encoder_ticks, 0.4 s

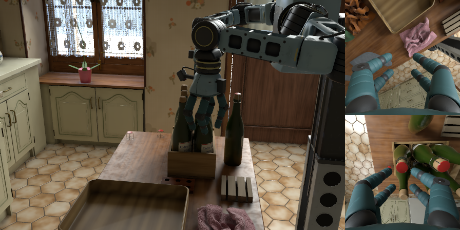R joints 80 61 -91 125 81 -85 -31, 385 -199 341, 0 0 -100, -9 100 0, 34, tips 19 -27 131, 19 23 131, -19 23 131, -19 -22 131. L joints 112 110 -109 127 -95 96 -104, 308 440 393, 0 0 -100, -52 -85 0, 38, tips 19 27 131, 19 -27 131, -19 -27 131, -19 26 131. Torso joints 870. Base. Camera 245 1291 724, 16 -93 -34, -98 -17 1
2962,2739,1018,3467,2967,1079,1696,34,19,-27,131,19,23,131,-19,23,131,-19,-22,131,3323,3303,812,3489,971,3141,862,38,19,27,131,19,-27,131,-19,-27,131,-19,26,131,870,0,0,2048

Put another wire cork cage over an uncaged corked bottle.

3000,2745,1059,3480,3026,1029,1697,33,19,-25,131,19,24,131,-19,25,131,-19,-24,131,3323,3303,812,3489,971,3141,862,38,19,27,131,19,-28,131,-19,-26,131,-19,26,131,870,0,0,2048
